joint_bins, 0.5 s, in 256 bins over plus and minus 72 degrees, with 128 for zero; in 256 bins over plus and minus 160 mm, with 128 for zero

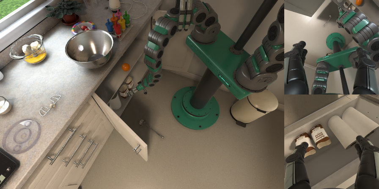R joints 14 32 -18 26 41 -19 -36, 613 -288 236, 60 -31 -73, 78 43 45, 125, tips 0 -72 146, 12 71 147, -12 70 147. L joints -31 4 -2 15 3 36 99, 434 -49 1047, 0 0 -100, -40 -92 0, 126, tips 0 75 145, 12 -74 147, -12 -74 147. Camera 804 401 1395, -19 -46 -87, -90 43 -4

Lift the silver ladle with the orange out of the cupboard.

126 131 138 124 115 126 62 252 128 128 128 128 128 128 128 128 128 128 128 128 128 128 128 128 255 128 128 128 128 128 128 128 128 128
